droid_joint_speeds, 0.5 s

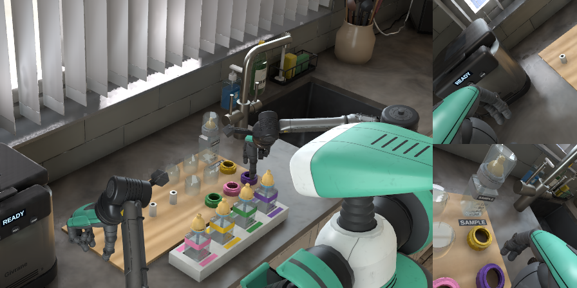R joints 117 64 -111 107 -121 83 -89, 548 -339 57, 1 0 -100, 71 -71 1, 62, tips 15 9 124, 24 85 125, 6 85 125, -10 40 66, -21 39 60. L joints 141 88 -101 122 88 -87 35, 428 336 223, -1 0 -100, -100 -1 1, 34, tips 15 -22 124, 23 -71 125, 6 -71 125, -10 -40 66, -22 -39 59. Torso joints 232. Base. Camera -411 1057 1131, 53 -68 -51, -76 -64 7

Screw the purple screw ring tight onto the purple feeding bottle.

[-0.11, -0.01, -0.04, 0.00, -0.09, -0.09, 0.08, 0.47, 0.000, 0.013, 0.000, 0.000, -0.013, 0.002, 0.000, -0.012, 0.000, 0.000, 0.000, 0.000, 0.000, 0.000, 0.000, 0.00, 0.00, 0.00, 0.00, 0.00, 0.00, 0.00, 0.65, 0.000, 0.000, 0.000, 0.000, 0.000, 0.000, 0.000, 0.000, 0.000, 0.000, 0.000, 0.000, 0.000, 0.000, 0.000, 0.000, 0.000, 0.000, 0.000]
